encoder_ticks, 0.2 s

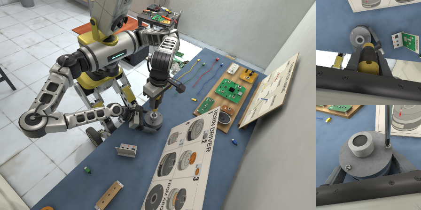R joints 83 56 -101 129 -151 31 56, 439 -52 805, 56 66 -50, 76 -65 -1, 92. L joints 117 -10 -89 47 -68 105 -117, 462 -79 995, 0 0 -100, 5 -100 0, 33. Torso joints 239. Base. Camera 749 -440 1538, -39 51 -77, 71 69 10
2996,2683,894,3519,335,2396,2688,92,3374,1933,1037,2578,1275,3244,717,33,239,0,0,2048

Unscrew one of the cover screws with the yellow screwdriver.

2995,2681,894,3516,334,2396,2688,88,3367,1935,1040,2585,1268,3241,662,18,239,0,0,2048
